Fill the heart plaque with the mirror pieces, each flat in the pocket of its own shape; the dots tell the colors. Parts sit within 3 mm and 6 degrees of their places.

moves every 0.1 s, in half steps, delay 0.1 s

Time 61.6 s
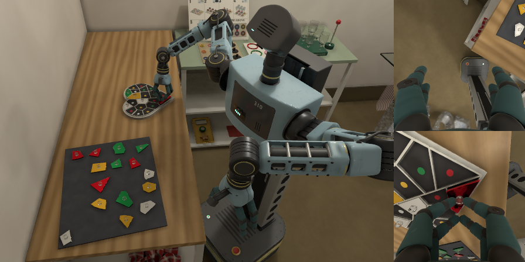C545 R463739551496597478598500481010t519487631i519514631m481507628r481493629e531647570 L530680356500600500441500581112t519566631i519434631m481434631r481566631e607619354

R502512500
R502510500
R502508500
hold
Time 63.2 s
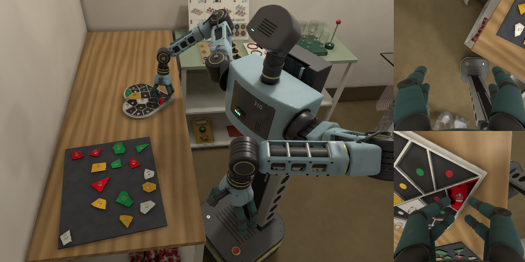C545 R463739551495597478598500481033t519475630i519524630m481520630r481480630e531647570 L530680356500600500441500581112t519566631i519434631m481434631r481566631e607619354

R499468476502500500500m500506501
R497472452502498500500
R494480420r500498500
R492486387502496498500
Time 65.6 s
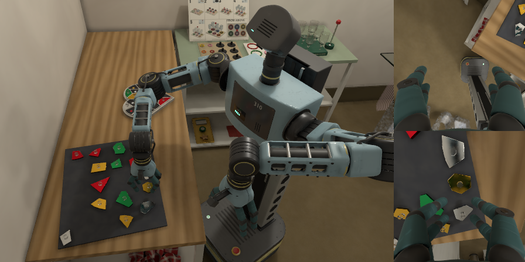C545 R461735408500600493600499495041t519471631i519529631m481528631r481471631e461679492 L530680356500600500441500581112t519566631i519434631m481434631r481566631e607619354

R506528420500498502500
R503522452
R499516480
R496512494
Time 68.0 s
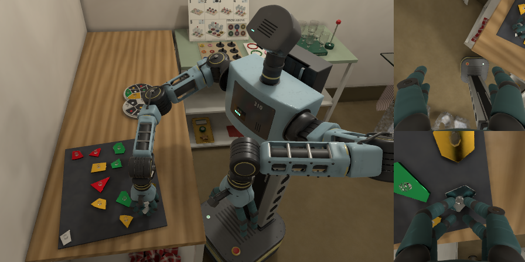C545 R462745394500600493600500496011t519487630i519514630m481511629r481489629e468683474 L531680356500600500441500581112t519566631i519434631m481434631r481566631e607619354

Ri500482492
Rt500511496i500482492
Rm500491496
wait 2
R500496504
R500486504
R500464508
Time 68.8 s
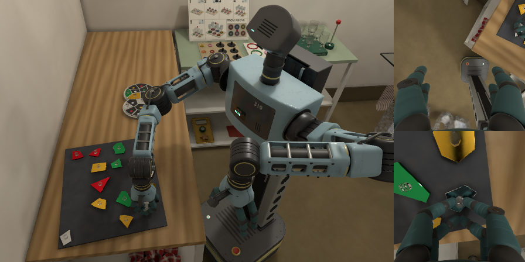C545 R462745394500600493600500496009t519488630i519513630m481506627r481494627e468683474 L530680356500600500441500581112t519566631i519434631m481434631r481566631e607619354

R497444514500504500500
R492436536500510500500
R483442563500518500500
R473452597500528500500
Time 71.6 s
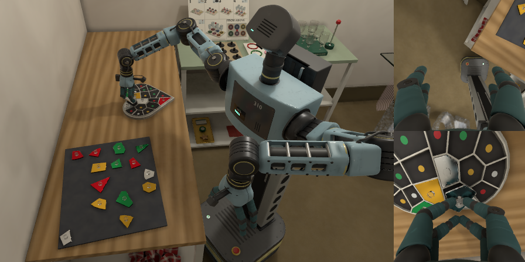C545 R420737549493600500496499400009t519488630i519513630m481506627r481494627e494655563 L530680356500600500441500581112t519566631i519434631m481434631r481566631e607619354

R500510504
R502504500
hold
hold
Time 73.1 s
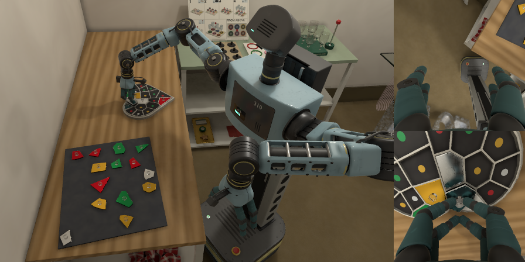C545 R421740549493600500495500400009t519488630i519513630m481506627r481494627e494655563 L530680356500600500441500581112t519566631i519434631m481434631r481566631e607619354

R502512498
R502510500
hold
hold
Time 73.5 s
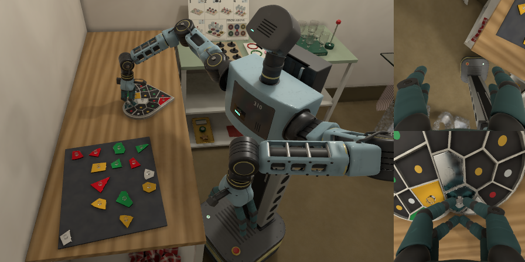C545 R421742549493600500495500400009t519488630i519513630m481506627r481494627e493656563 L530680356500600500441500581112t519566631i519434631m481434631r481566631e607619354

hold
R502498500t500506498i500491497m500495498r500505498
R502496500t501500500i500501500m500499500r500499500
R502492500t500498500i500502500m500502500r500498500
R502488498t500496500i500504500m500504500r500496500
R502480498t500489500i500510500m500512501r500489501
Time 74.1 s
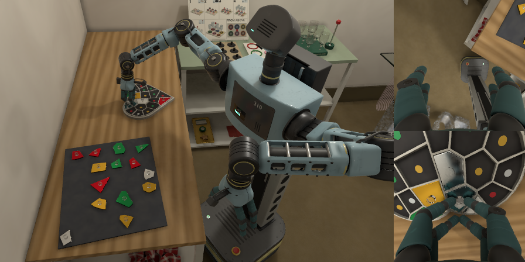C545 R421742549493600500495500400013t519486630i519515631m481507628r481492628e493656563 L530680356500600500441500581112t519566631i519434631m481434631r481566631e607619354

R502474498t500486500i500514500m500517502r500483502
R502468496i500510501m500516503r500484503
R503466488500498500500t500494500m500512502r500489502
R502468464500492500500i500502500r500494501
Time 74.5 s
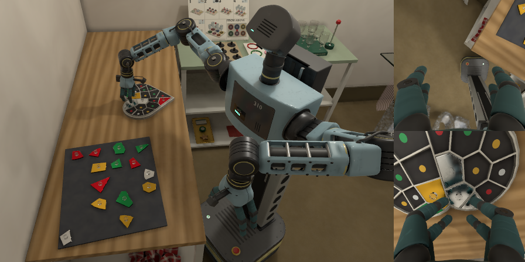C545 R421738549493600500496500400038t519473631i519527631m481523630r481477630e494655563 L530680356500600500441500581112t519566631i519434631m481434631r481566631e607619354

R504474434500486500500
R502480396500480500500r500498501
R501486368500474500500
R502490346500470500500
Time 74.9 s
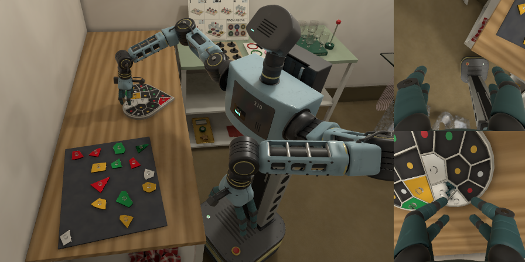C545 R420733536493600500504500400040t519472631i519528631m481527631r481472631e493655563 L530680356500600500441500581112t519566631i519434631m481434631r481566631e607619354

R503494336500468500500
R503496332498468500500m500501500
R503496330498468500500
R503496330498466500500
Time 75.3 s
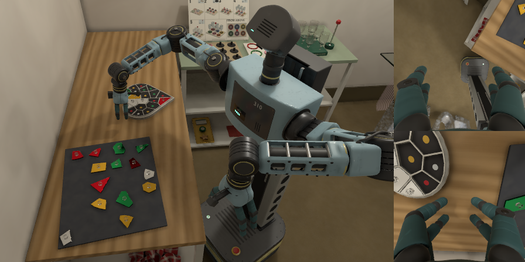C545 R420733508493600499523501403040t519472631i519528631m481528631r481472631e484660557 L530680356500600500441500581112t519566631i519434631m481434631r481566631e607619354

R505496330500466500500e426540416
R505496330500466500500e427538400
R505498330500466502500e434536390
R505514334498468502500e442536383
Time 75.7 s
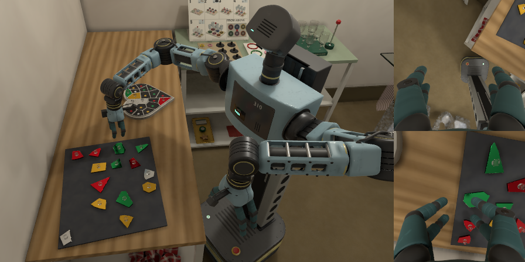C545 R420732474494600498545501411040t519472631i519528631m481528631r481472631e468670538 L530680356500600500441500581112t519566631i519434631m481434631r481566631e607619354

R504528344498470502500
R505534368498474500500
R504530396498480502500
R504524432498486502500
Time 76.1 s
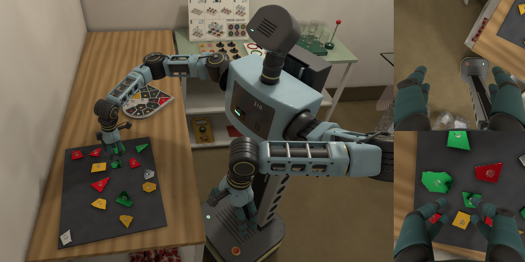C545 R421737452495600497557500418040t519472631i519528631m481528631r481472631e462674522 L530680356500600500441500581112t519566631i519434631m481434631r481566631e607619354

R502518464
R503512486
R502508498
R502504500
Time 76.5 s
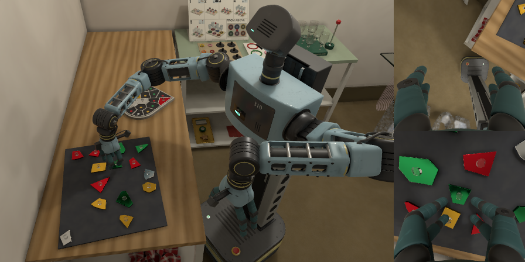C545 R421740445495600496561500421040t519472631i519528631m481528631r481472631e461677514 L530680356500600500441500581112t519566631i519434631m481434631r481566631e607619354

hold
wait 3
R502500502
R500500504
hold
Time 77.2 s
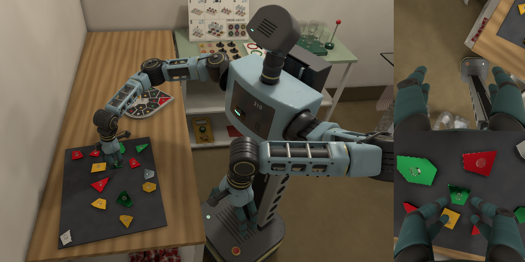C545 R421741445494600496561500421040t519472631i519528631m481528631r481472631e461677514 L530680356500600500441500581112t519566631i519434631m481434631r481566631e607619354

hold
hold
R502514502t500505500i500494500m500495500r500507499
R500526502t500511500i500488500m500489500r500513499
R500526500t500511500m500489500
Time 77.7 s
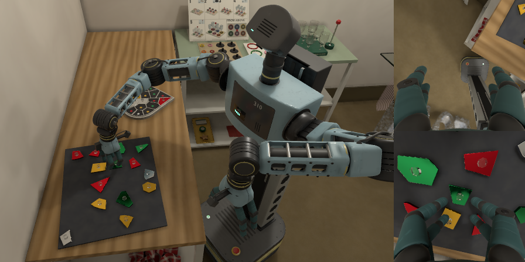C545 R421741445494600496561500421039t519473631i519528631m481528631r481473631e461677514 L530680356500600500441500581112t519566631i519434631m481434631r481566631e607619354

R500516500t500511500i500488500m500489500r500512500
Rt500503500i500497500m500497500r500502500
R502502502t500503499i500494498m500494498r500506498
Rt500505498i500490497m500491497r500509497
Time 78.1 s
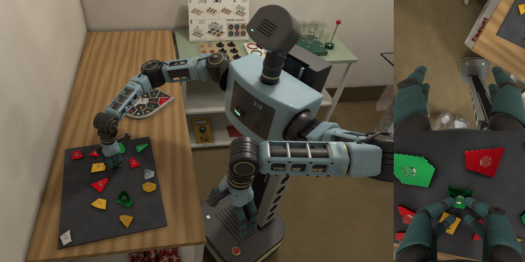C545 R420745445494600496561500421014t519485631i519515631m481516631r481485631e461678514 L530680356500600500441500581112t519566631i519434631m481434631r481566631e607619354

Rt500507498i500489496m500490496r500511496
Ri500489496m500491497r500509497
Rt500507498i500488496m500493498r500506498
Rt500508498i500486495m500493498r500506498
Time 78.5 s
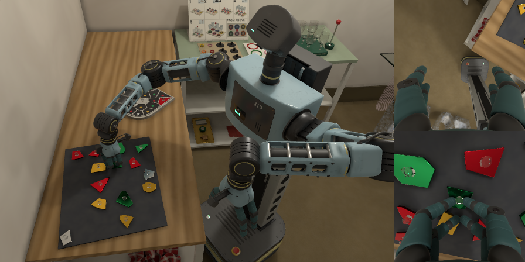C545 R421745445494600496561500421010t519487630i519513630m481508628r481494628e461678514 L530680356500600500441500581112t519566631i519434631m481434631r481566631e607619354

Rt500509497i500485494m500492497r500508497
Rt500510496i500483493m500491496r500509496
Rt500511496i500482492m500490495r500511495
Rt500511495i500481491m500489494r500511494
hold
R502498502
R502492502
R502472504
R502444508
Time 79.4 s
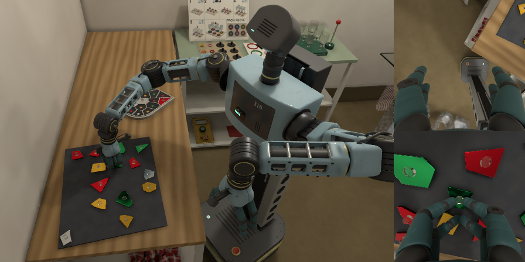C545 R421745445495600496561500421009t519488630i519513630m481506628r481495628e461678514 L530680356500600500441500581112t519566631i519434631m481434631r481566631e607619354

R503424524
R507418548
R510424583
R512430617
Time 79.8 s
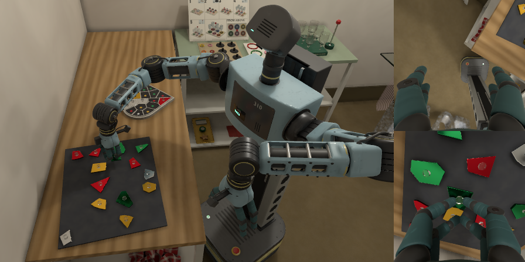C545 R421734449494600495561500421008t519488630i519513630m481506628r481495628e461674519 L530680356500600500441500581112t519566631i519434631m481434631r481566631e607619354

R512438643500502498500
R514446657
R515456665502502498500
R517466667502502498500
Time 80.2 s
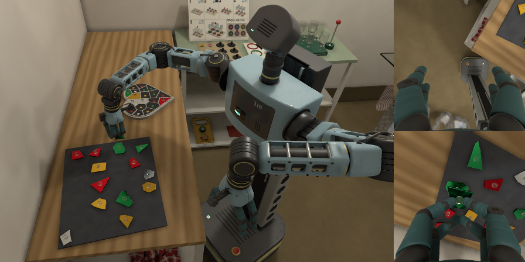C545 R423723471494600495560500420008t519488630i519513630m481506628r481495628e468668538 L530680356500600500441500581112t519566631i519434631m481434631r481566631e607619354

R517476667
R517484667502502498500
R517496669e590462571
R517506667
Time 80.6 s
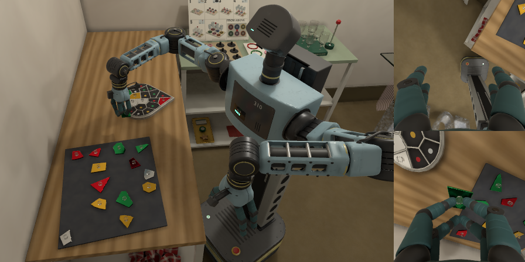C545 R425718500494600495560500420008t519488630i519513630m481506628r481495628e483660556 L530680356500600500441500581112t519566631i519434631m481434631r481566631e607619354

R517516667500504500500
R517524665
R517530667
R515536665502502500500e551488519
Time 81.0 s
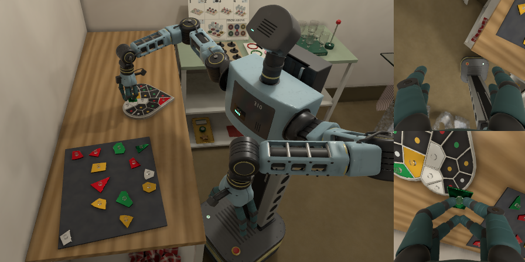C545 R428721532494600495558499419008t519488630i519513630m481506628r481495628e502653566 L530680356500600500441500581112t519566631i519434631m481434631r481566631e607619354

R515544663e539500514
R516552659502502500500
R516556643502502500500
R514556619
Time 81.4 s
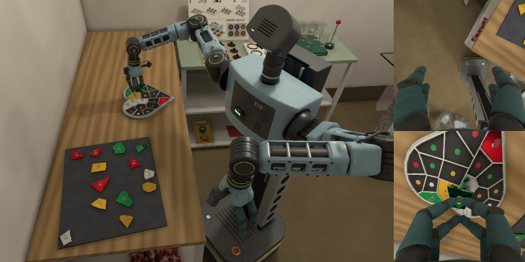C545 R430730560494600495558499418008t519488630i519513630m481506628r481495628e507653568 L530680356500600500441500581112t519566631i519434631m481434631r481566631e607619354

R510548585
R505536550
R503522524
R504512508502502500500
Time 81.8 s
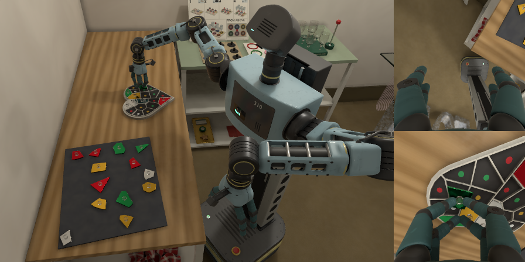C545 R432738575494600495557499418008t519488630i519513630m481506628r481495628e505655568 L530680356500600500441500581112t519566631i519434631m481434631r481566631e607619354

R504508502
hold
R502500498
hold
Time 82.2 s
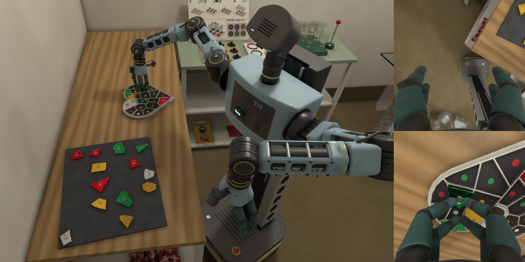C545 R432739575494600496557500418008t519488630i519513630m481506628r481495628e505655568 L530680356500600500441500581112t519566631i519434631m481434631r481566631e607619354

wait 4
R502498498
hold
hold
hold
R504502498500498500500
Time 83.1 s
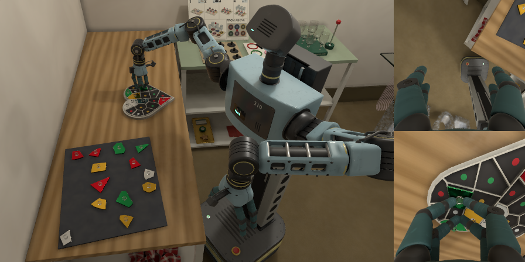C545 R432739575494600496557500418008t519488630i519513630m481506628r481495628e505655568 L530680356500600500441500581112t519566631i519434631m481434631r481566631e607619354

R504506498
R504510498500498500500
R504512500
R504512500
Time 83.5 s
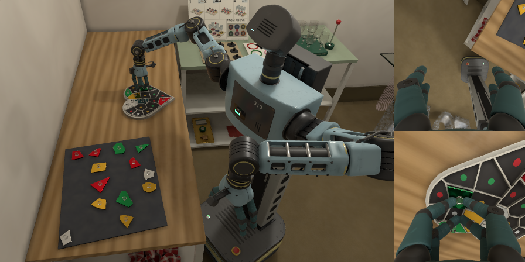C545 R432741575495600496557500418008t519488630i519513630m481506628r481495628e504655568 L530680356500600500441500581112t519566631i519434631m481434631r481566631e607619354

R502510500
hold
hold
hold
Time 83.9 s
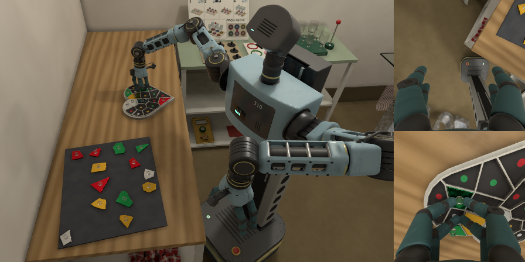C545 R432742575495600496557500418008t519488630i519513630m481506628r481495628e504655567 L530680356500600500441500581112t519566631i519434631m481434631r481566631e607619354

Rt500505498i500490496m500494497r500505497
R502494500t500501500i500501500m500499500r500499500
R504492500t500498500i500502500m500502500r500498500
R504488500t500496500i500504500m500504500r500496500
R504480500t500489500i500510500m500512501r500487501
R502474498t500485500i500514500m500517502r500482502
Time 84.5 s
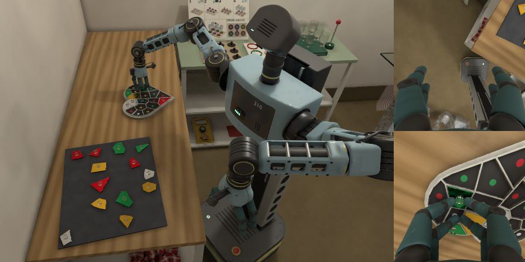C545 R432741575495600496557500418015t519484630i519516630m481509628r481491628e505655568 L530680356500600500441500581112t519566631i519434631m481434631r481566631e607619354

R502468494t500489500i500511500m500516502r500483502
R503466486500498502500t500495501m500511502
R504468464i500502500m500506501r500494501
R505474438500496500500e514492503
